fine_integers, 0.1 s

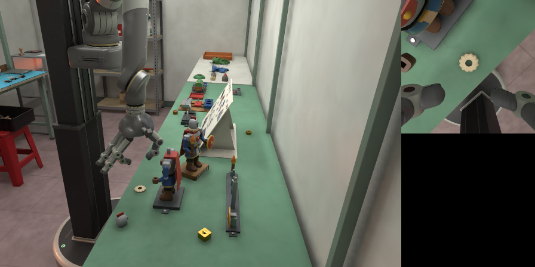R 318 -347 927, 0 1 -100, -76 -65 0, 52, tips 0 -39 161, 30 125 157, 0 36 164, -30 124 158. Camera 639 -1185 1425, -12 91 -41, 99 14 3
31830,-34670,92737,-28493,13105,11,5191,0,-3871,16150,3034,12463,15685,0,3650,16357,-3034,12353,15812

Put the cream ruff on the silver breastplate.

30852,-34447,87804,-28886,12327,12,5252,0,-3944,16181,3034,12503,15676,0,3680,16366,-3034,12447,15776
